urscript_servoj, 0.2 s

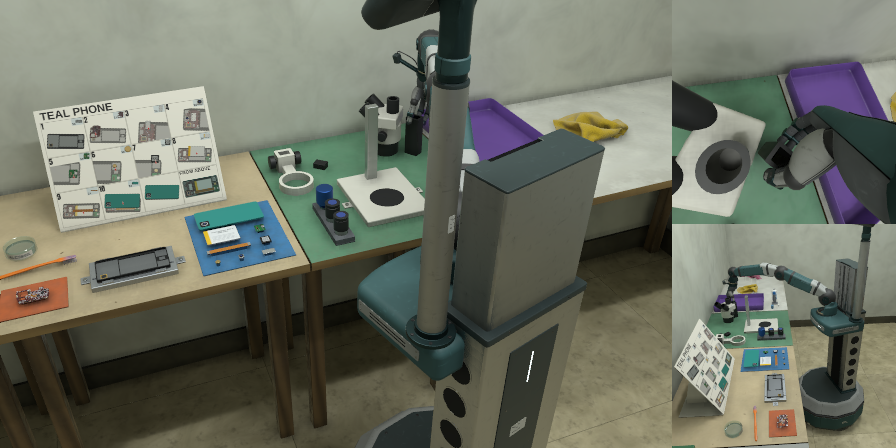R joints 37 60 39 72 36, 630 -385 100, -7 50 -87, 30 -82 -49, 40, tips 15 19 124, 21 73 125, 4 73 125. Torso joints 509. Base. Camera -702 820 947, 68 -47 -56, -58 -81 -2
servoj([0.6408, 1.0406, 0.6821, 1.2594, 0.6337])
rq_move(150)
set_thumb([0.015, 0.019, 0.124])
set_index([0.021, 0.073, 0.125])
set_middle([0.004, 0.073, 0.125])
set_torso([0.509])
set_base([0.000, 0.000, 0.0000])

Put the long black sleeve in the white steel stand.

rq_move(195)
set_thumb([0.015, 0.023, 0.124])
set_index([0.021, 0.068, 0.125])
set_middle([0.004, 0.068, 0.125])
set_base([0.000, 0.000, -0.0002])
